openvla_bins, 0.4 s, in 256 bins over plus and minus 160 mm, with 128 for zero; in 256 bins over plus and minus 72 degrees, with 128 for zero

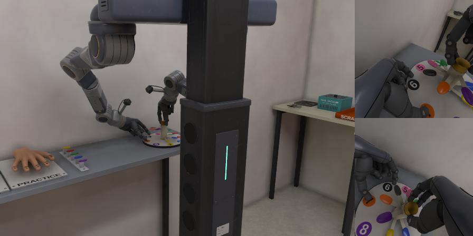R -62 18 1480, 0 97 25, -31 -24 92, 22, tips 9 28 124, 24 65 125, 0 65 125, -10 41 58, -22 40 53. L -145 83 1510, 71 70 10, -13 26 -96, 46, tips 18 -5 124, 15 -89 124, 6 -43 74, -10 -40 66, -21 -39 60. Base. Camera 1213, 1 -97 -26

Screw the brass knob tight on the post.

128 128 128 129 59 110 97 132 123 129 128 134 129 131 131 128 129 127 131 128 128 130 128 128 128 128 128 128 138 129 129 128 127 128 127 128 128 128 128 128 128 128 128 128 128 128 128
